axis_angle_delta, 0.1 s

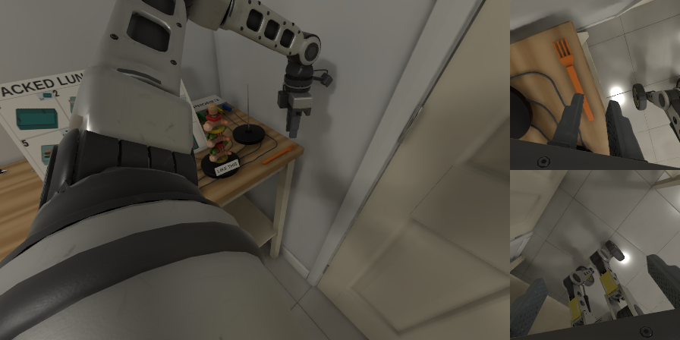R 330 -279 268, 0 0 -100, -50 -87 0, 110. L 435 458 109, 0 0 -100, -38 -92 1, 26. Base. Head 59 43. Camera 83 72 424, 38 63 -68, 86 -51 0

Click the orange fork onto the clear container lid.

right position: 0.0 0.0 0.0
left position: -0.2 2.3 -0.6; rotation: 0.02 -0.01 1.00 18.4
base: 0.0 0.0 0.0
